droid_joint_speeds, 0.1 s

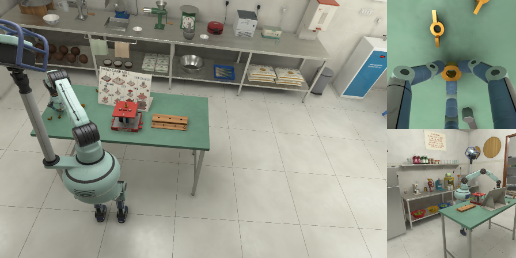R joints -37 52 74 -6 48 -7, 471 373 30, 0 0 -100, 66 75 0, 24, tips 0 -20 146, 17 9 146, -17 10 146. Torso joints 279. Base. Camera -977 -458 1437, 68 -11 -73, -3 -99 11

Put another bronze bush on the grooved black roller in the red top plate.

[0.18, -0.51, 0.68, 0.01, -0.20, -0.11, 0.94, 0.000, 0.000, 0.000, 0.000, 0.000, 0.000, 0.000, 0.000, 0.000, 0.000, 0.000, 0.000, 0.00]
